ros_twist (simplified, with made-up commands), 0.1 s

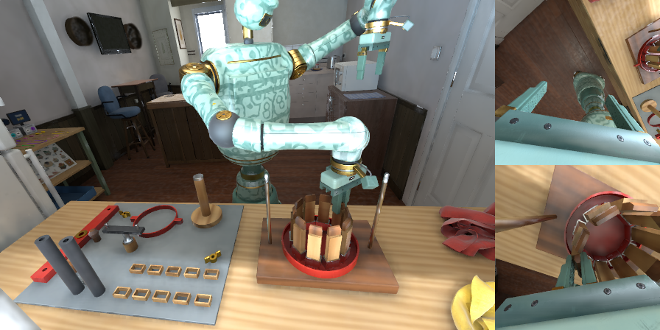R 561 -113 137, -1 1 -100, -15 -99 -1, 13. L 398 256 427, 0 0 -100, 0 -100 0, 110. Base. Camera 819 -569 543, -74 49 -47, 59 80 -9

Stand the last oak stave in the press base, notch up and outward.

right_twist: {linear: {x: 0.005, y: 0.006, z: 0.002}, angular: {x: -0.02, y: 0.07, z: 0.00}}
right_gripper: {position: 0.030}
left_twist: {linear: {x: 0.000, y: 0.000, z: 0.000}, angular: {x: 0.00, y: 0.00, z: 0.00}}
left_gripper: {position: 0.110}
cmd_vel: {linear: {x: 0.000, y: 0.000}, angular: {z: 0.00}}
